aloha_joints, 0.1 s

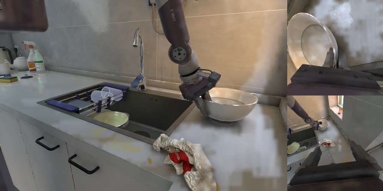R joints -10 2 56 105 113 53 11, 401 41 1149, 33 80 -50, 94 -32 10, 94. L joints 50 52 59 50 145 10 -56, 393 545 864, 37 28 -88, -58 -68 -46, 15. Torso joints 876. Camera 490 -2 1097, -51 80 -33, 84 54 -1
[0.864, 0.903, 1.037, 0.866, 2.537, 0.176, -0.972, 0.16, -0.178, 0.037, 0.981, 1.835, 1.967, 0.917, 0.188, 1.00, 0.876]

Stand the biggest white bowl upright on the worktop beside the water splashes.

[0.868, 0.899, 1.070, 0.832, 2.563, 0.186, -1.001, 0.00, -0.176, 0.037, 0.983, 1.836, 1.967, 0.918, 0.186, 1.00, 0.876]
